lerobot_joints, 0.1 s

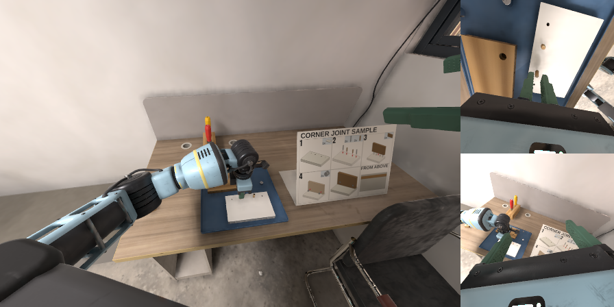R joints 102 51 -26 133 -106 86 12, 461 -189 509, 78 48 -40, 63 -66 42, 110. L joints 87 13 -67 77 -122 97 -14, 549 62 60, 1 0 -100, -94 -34 -1, 15. Torso joints 414. Base. Camera 192 20 578, 73 18 -66, 23 -97 0
{"right_j1.pos": 102.2, "right_j2.pos": 51.0, "right_j3.pos": -25.7, "right_j4.pos": 133.0, "right_j5.pos": -106.0, "right_j6.pos": 86.5, "right_j7.pos": 11.8, "right_grip.pos": 100, "left_j1.pos": 86.7, "left_j2.pos": 13.4, "left_j3.pos": -67.1, "left_j4.pos": 77.5, "left_j5.pos": -121.9, "left_j6.pos": 97.1, "left_j7.pos": -14.1, "left_grip.pos": 14, "t1.pos": 413.7, "forward.pos": 0.0, "left.pos": 0.0, "turn_left.pos": 0.0}

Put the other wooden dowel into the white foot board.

{"right_j1.pos": 102.1, "right_j2.pos": 51.0, "right_j3.pos": -25.8, "right_j4.pos": 132.9, "right_j5.pos": -106.0, "right_j6.pos": 86.5, "right_j7.pos": 11.8, "right_grip.pos": 100, "left_j1.pos": 86.9, "left_j2.pos": 13.4, "left_j3.pos": -67.1, "left_j4.pos": 77.6, "left_j5.pos": -121.6, "left_j6.pos": 97.4, "left_j7.pos": -14.0, "left_grip.pos": 14, "t1.pos": 413.6, "forward.pos": 0.0, "left.pos": 0.0, "turn_left.pos": 0.0}
